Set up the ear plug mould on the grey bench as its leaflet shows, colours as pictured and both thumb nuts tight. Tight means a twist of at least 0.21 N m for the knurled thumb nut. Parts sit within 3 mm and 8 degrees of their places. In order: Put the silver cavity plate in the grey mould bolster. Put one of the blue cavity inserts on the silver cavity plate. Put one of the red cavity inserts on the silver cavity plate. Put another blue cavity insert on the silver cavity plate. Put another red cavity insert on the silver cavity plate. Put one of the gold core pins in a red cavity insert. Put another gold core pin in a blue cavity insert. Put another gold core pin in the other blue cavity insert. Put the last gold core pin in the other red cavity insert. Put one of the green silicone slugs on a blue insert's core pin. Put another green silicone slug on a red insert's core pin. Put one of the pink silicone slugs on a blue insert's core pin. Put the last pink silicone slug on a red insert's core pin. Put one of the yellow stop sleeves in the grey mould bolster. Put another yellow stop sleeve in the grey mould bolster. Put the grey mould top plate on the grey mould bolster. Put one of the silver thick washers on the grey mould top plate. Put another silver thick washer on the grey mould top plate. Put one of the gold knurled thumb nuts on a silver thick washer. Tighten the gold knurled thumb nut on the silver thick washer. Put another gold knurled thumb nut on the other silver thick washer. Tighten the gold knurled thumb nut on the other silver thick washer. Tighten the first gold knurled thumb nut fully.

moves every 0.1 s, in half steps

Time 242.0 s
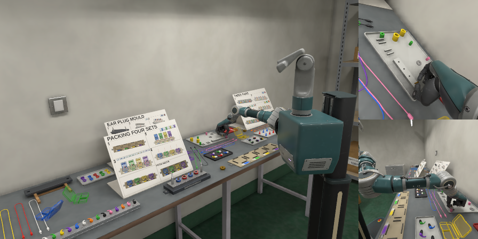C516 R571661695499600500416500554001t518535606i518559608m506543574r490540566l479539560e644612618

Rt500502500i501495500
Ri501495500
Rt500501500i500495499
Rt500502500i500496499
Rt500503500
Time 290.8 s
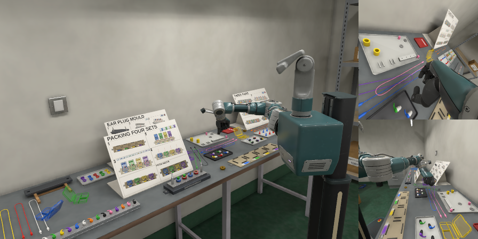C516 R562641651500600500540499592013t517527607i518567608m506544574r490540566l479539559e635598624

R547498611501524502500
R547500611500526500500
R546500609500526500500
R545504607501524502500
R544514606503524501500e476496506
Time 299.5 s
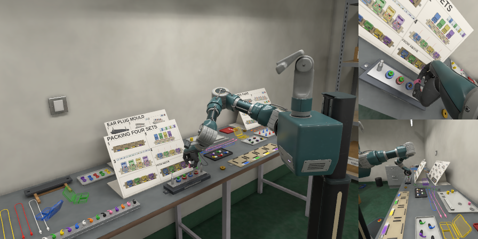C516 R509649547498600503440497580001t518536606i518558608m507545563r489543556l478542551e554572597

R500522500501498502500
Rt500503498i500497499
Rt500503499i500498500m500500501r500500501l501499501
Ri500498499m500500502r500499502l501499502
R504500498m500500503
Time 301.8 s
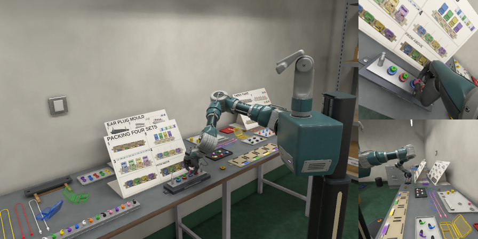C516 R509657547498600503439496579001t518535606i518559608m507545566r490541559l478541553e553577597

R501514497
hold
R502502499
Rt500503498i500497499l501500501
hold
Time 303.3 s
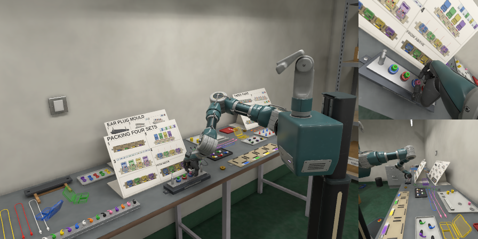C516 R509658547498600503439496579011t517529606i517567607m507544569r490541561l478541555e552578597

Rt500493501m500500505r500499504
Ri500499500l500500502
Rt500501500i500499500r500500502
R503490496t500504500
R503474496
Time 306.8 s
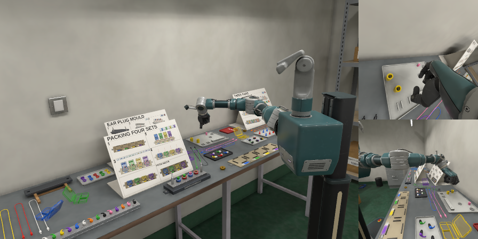C516 R532641685501600501519499598014t518526607i517567607m507544574r490540566l479539560e605590626

R472494542499508503500e430474487
R485494515e462484493
Re485492497
R500498496
hold
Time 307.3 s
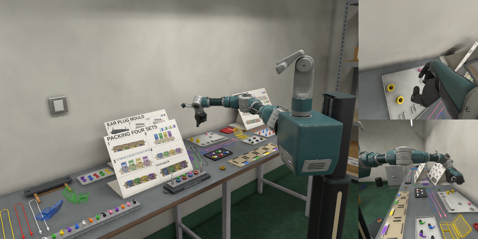C516 R529640690500600500523500597014t518526607i517567607m507544574r490540566l479539560e597586624

hold
hold
B496495500
B490486500
B483475500
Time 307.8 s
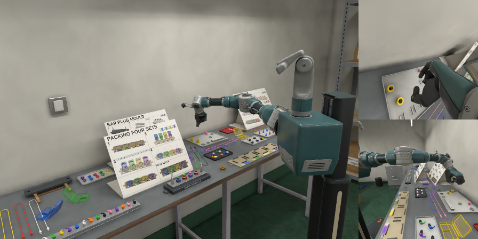C516 R529640692500600500522499597014t518526607i517567607m507544574r490540566l479539560e598586626

B478466500
B474461500
B473460501
B474463501
B479469501
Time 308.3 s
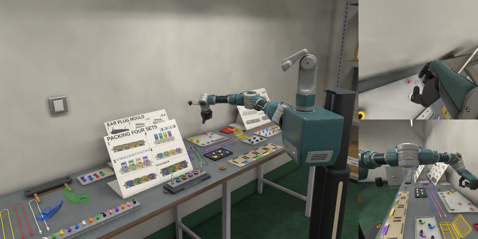C516 R542641711500600500522500597014t518526607i517567607m507544574r490540566l479539560e610586645

B485478500
B492488500
hold
hold
hold
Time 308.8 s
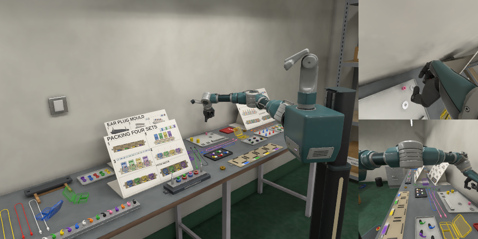C516 R545640717500600500522500598014t518526607i517567607m507544574r490540566l479539560e614586651

hold
hold
hold
hold
R503496496
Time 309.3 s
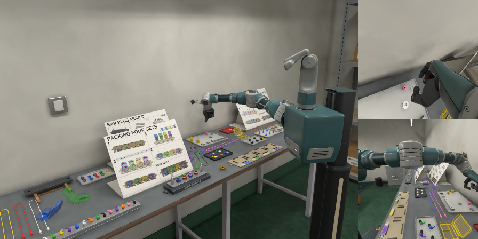C516 R545641717500600500522500597014t518526607i517567607m507544574r490540566l479539560e614586651

hold
hold
R503520496
R503544496
R503568496
R502574495
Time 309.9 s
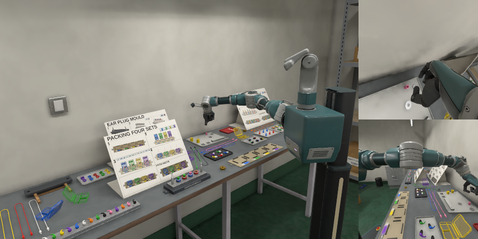C516 R545649717500600500522500597014t518526607i517567607m507544574r490540566l479539560e613587651

R502566495
R503550496
R503526496
R503508496
hold
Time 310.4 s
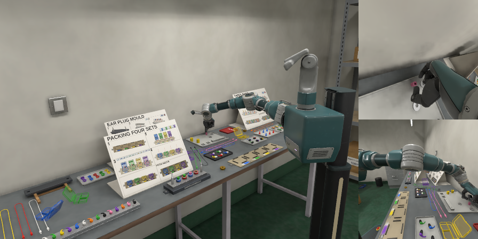C516 R545660717500600500522500598014t518526607i517567607m507544574r490540566l479539560e611589650

hold
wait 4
R504512498
R503526496
R503528496
R503520496
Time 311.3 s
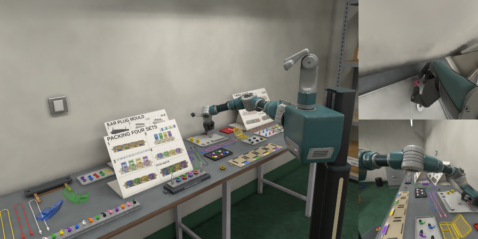C516 R545665717500600500522500598014t518526607i517567607m507544574r490540566l479539560e609590650

hold
hold
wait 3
R504498495
hold
hold
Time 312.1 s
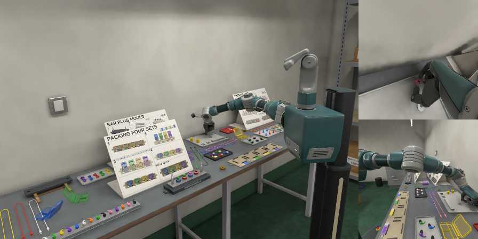C516 R545666717500600500522500598014t518526607i517567607m507544574r490540566l479539560e609591650

hold
Rt500505499i500495500
hold
Rt500505500i500495500
Ri501495500
Ri501495500
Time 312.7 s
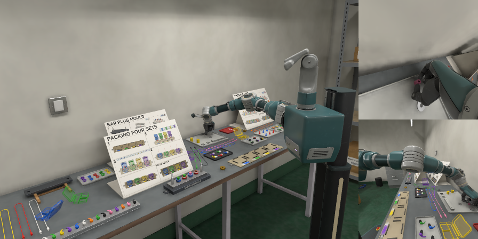C516 R545666717500600500522500598005t518532606i518561608m507544574r490540566l479539560e609591650

Rt500501500i501495500
Rt500503500i500495500
Rt500500499i499500500
Rt500501498i500498498r500500499l500500499
Rt501504497i501496497m500500497r500500497l500500498
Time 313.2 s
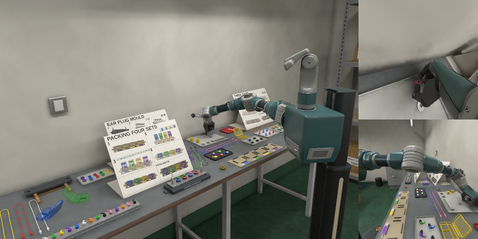C516 R545666717500600500522500598003t517532606i518558608m507544574r490540566l479539559e609591650

Rt501505498i501495497l501500497
Rm500500497r500500497
R504488498t500505499i501494498m500500497r500500497l501501497
R504474498t500505498m500500497
R504454498m500500497r500500497l500500498
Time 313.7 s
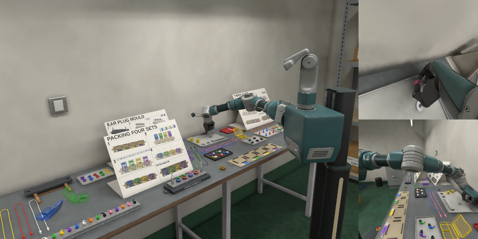C516 R545663717500600500522500598001t518534606i519557608m507544569r490540561l479540555e610590650

R504434495i501493497m500500497r500501497l500500498
R502414490500498500500
R502398481500496500500m500500497r500501497l500501498
R498404456500490500500
R495432421500482500500
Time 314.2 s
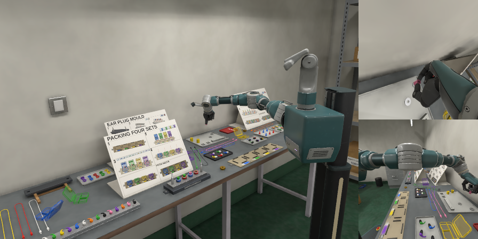C516 R545643713500600500519500598001t518534606i518557608m507544565r490541557l479540552e617588652

R491464392500476500500m500501498r500501499l500501499
R488486378500474500500
R487498374499472498500
R487502374499470498500i501493496r499501499
R487502374499470498500
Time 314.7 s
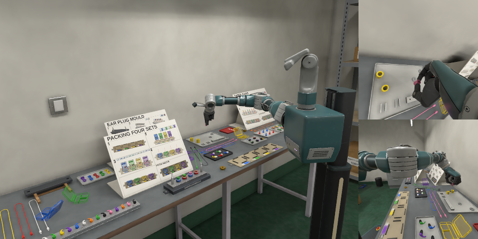C516 R542638684500600501496499600001t518534606i518557608m507545563r490542556l478541551e627591653

R488500373498472501500
R486500372497472499500
R487502374497472499500
R486502372499470498500
R488500373500470500500
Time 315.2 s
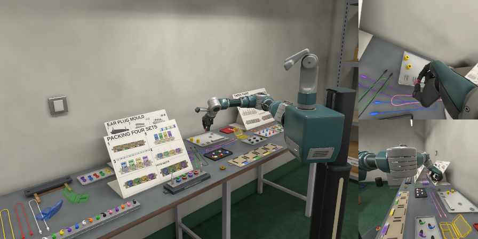C516 R539638653500600501472499596001t518534606i518557608m507545563r489542556l478541551e626591653

R488500373500472500500
R487500376497472499500
R486500377497472499500
R487500376499472498500e443470487
R487498376500472500500e434462482
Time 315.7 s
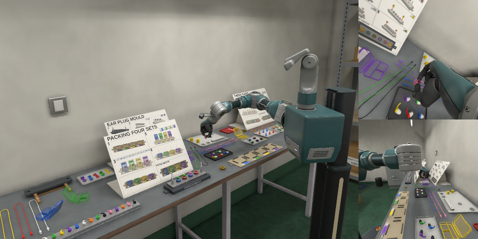C516 R535639622500600500449500586001t518534606i518557608m507545563r489542556l478541551e614587651

R487496376500472500500e430460478
R487500376500472500500e425470473
R487498376498470501500e424472467
R487498376498470501500e420472458
R487498379500472500500
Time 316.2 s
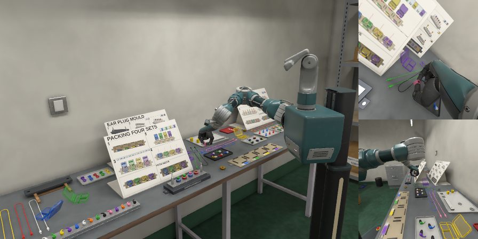C516 R532638591500600500429499571001t518534606i518557608m507545563r489542556l478541551e594578643

R486498377500472500500
R487500376499472498500
R487498376500472500500e421478430
R488498378500472500500e426476423
R477498390499468503500
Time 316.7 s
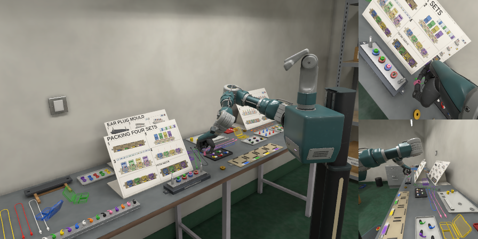C516 R528638560500600501414500551001t518534606i518557608m507545563r489542556l478541551e572572625

R459498416500460504500
R448498457500460504500
R452498502501468506500
R467498524500482504500
R486498521
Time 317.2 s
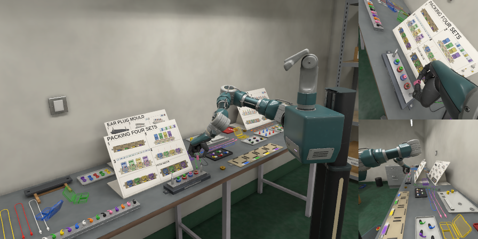C516 R518638551497600501403497526001t518534606i518557608m507545563r489542556l478541551e569573622

R498498505501498502500
hold
hold
hold
hold
R500500500
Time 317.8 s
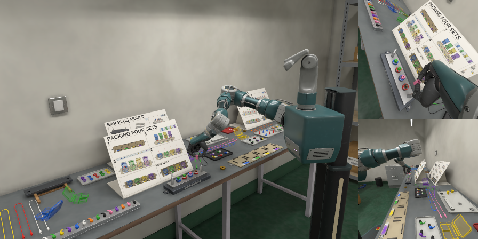C516 R517638552496600501403496525001t518534606i518557608m507545563r489542556l478541551e570573623

hold
Rt500505498i502493495r500501500
hold
hold
R499526498
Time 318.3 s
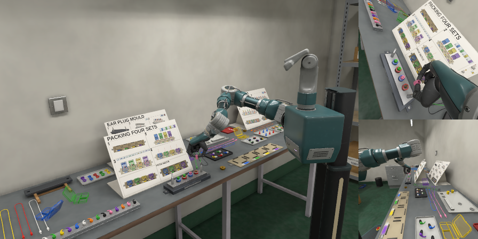C516 R517638552496600501403496525001t517534606i520556608m507545563r490543556l478541551e570573623

R495550498e490518494
R496562500
R499552498
R504532498
hold
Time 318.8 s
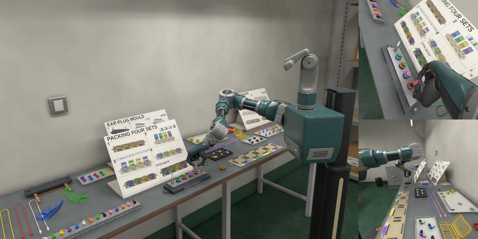C516 R516651552496600501403496525001t517534606i520556608m507545563r490543556l478541551e568578621

R502500499
hold
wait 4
R499506498
R498512501
R500516500
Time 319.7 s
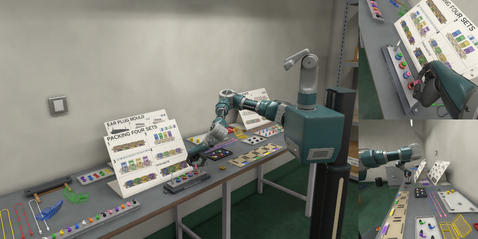C516 R516652552496600501403496525001t517534606i520556608m507545563r490543556l478541551e568579621

R502512499t502505498
R502510499
R502508499
hold
R504502498
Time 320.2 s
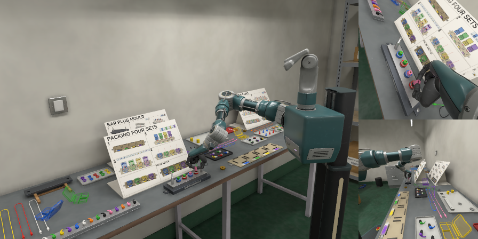C516 R516655553496600501403496525001t518534606i520556608m507545563r490543556l478541551e567581621

hold
hold
hold
hold
R502508499
R502516499
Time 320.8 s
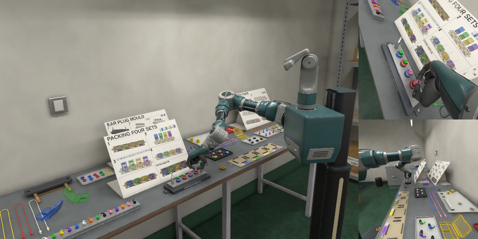C516 R516656553496600501403496525001t518534606i520556608m507545563r490543556l478541551e567581621

R502518499
R501514497
hold
hold
hold
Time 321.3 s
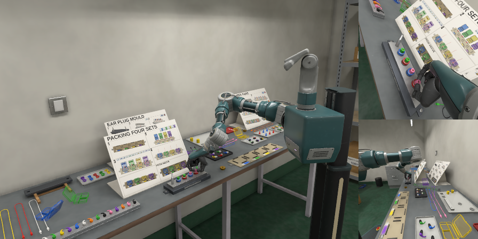C516 R516658553496600501403496525001t518534606i520556608m507545563r490543556l478541551e567583621

R502500499
Rt500502499i500496498
Rt499500500i500499500
Rt500499500i500501500
Rt500498500i500502500
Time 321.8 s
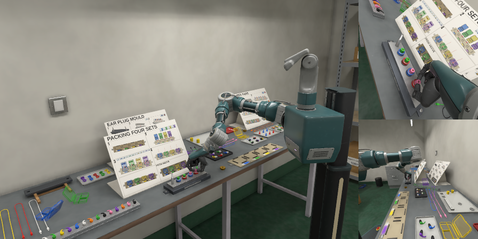C516 R516658553496600501403496525003t518533606i519558608m507545563r490543556l478541551e567583621

Rt500497501i500502500
Rt500496501i500503499
Rt500492500i499509499m500499504r500498503l500499501
Rt499491501m500499506r500497504l501498505
Rt499492500i498505500m500500506r500498507
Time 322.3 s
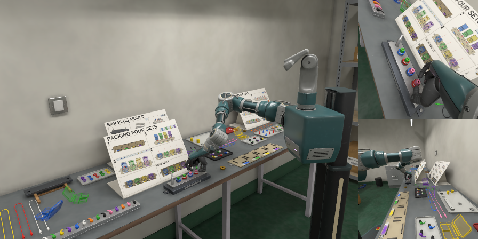C516 R516658553496600501403496525016t518524607i518567607m507544567r490540560l478540554e567583621

Rt499499500m499500506
Rt500503500m499500505r500500504l500500502
Rt500504500m500499504l500500502
R501490497r500500502
R502478499l500500502
